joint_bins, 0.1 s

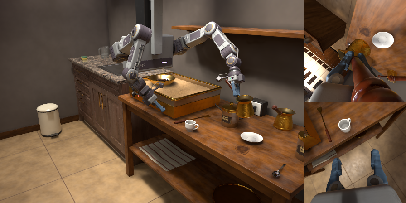R joints 122 -8 -23 123 -62 10 96, 349 -135 179, 25 58 -77, 96 -27 10, 72. L joints 123 19 20 78 3 -20 2, 574 186 259, 49 -32 -81, -13 89 -43, 7. Torso joints 568. Base. Camera 1353 -798 658, -80 49 -35, 52 85 -1

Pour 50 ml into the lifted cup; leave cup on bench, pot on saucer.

122 126 137 121 134 133 134 255 121 130 127 117 119 116 118 0 128 128 128 128
